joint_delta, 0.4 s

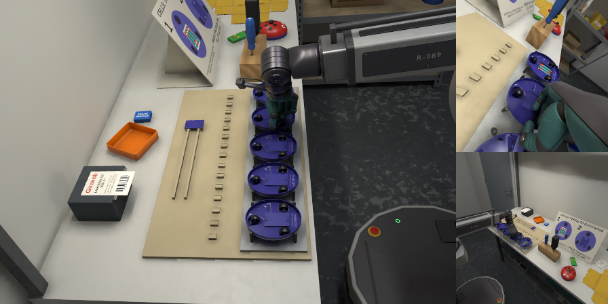R joints 1 82 31 -21 -86 101, 561 -66 45, 5 27 -96, -17 -95 -27, 8, tips 17 27 104, 18 65 104, 7 36 87, -8 31 79, -18 32 71. Torso joints 689. Base. Camera 546 790 778, 13 -71 -69, -99 -8 -10

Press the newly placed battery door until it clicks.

R503501498500500497503t500499500i498507503m500500500r499500500l500500501 B500500500
